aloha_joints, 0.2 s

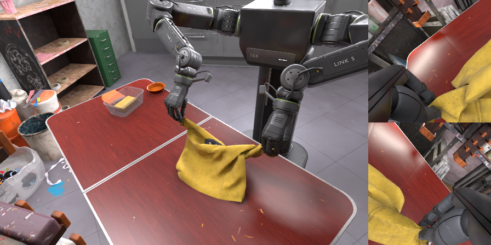R joints 115 41 -124 114 61 -57 84, 542 -148 140, 1 0 -100, 100 1 1, 0, tips 12 33 105, 19 44 106, 2 40 106, -10 38 103, -23 40 92. L joints 115 44 -124 114 60 -57 83, 542 161 138, 1 0 -100, -100 0 -1, 0, tips 12 -31 105, 18 -42 105, 4 -42 106, -10 -39 103, -23 -40 92. Torso joints 571. Base. Camera 1035 291 619, -60 -52 -60, -59 80 -10
[2.012, 0.760, -2.167, 1.998, 1.048, -0.995, 1.448, 0.00, 0.012, -0.031, 0.105, 0.018, -0.042, 0.105, 0.004, -0.042, 0.106, -0.010, -0.039, 0.103, -0.023, -0.040, 0.092, 2.016, 0.722, -2.167, 1.991, 1.056, -0.994, 1.466, 0.00, 0.012, 0.033, 0.105, 0.019, 0.044, 0.106, 0.002, 0.040, 0.106, -0.010, 0.038, 0.103, -0.023, 0.040, 0.092, 0.571, 0.000, 0.000, 0.000]

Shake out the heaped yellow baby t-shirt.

[2.003, 0.795, -2.175, 2.096, 0.986, -1.032, 1.518, 0.00, 0.018, -0.069, 0.080, 0.015, -0.019, 0.093, 0.004, -0.029, 0.098, -0.010, -0.039, 0.102, -0.023, -0.041, 0.092, 2.008, 0.757, -2.175, 2.089, 0.995, -1.031, 1.536, 0.00, 0.018, 0.071, 0.080, 0.015, 0.021, 0.094, 0.005, 0.027, 0.098, -0.010, 0.038, 0.103, -0.023, 0.040, 0.092, 0.571, 0.000, 0.000, 0.000]
